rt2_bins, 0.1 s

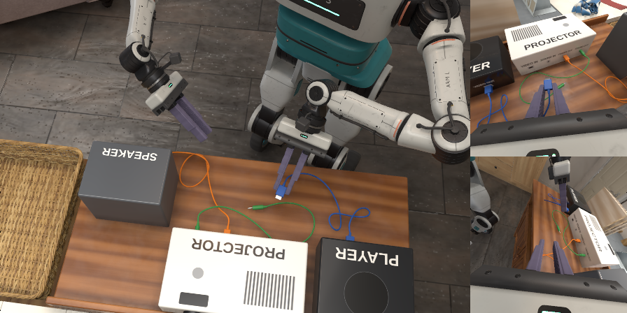R 480 -128 115, 9 81 -57, 88 20 42, 23. L 493 122 99, 69 6 -72, 16 -98 7, 20. Base. Camera 962 290 1258, -37 -24 -90, -54 84 -1

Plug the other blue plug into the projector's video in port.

0 127 124 127 124 141 122 209 135 134 121 131 128 137 255 128 128 128
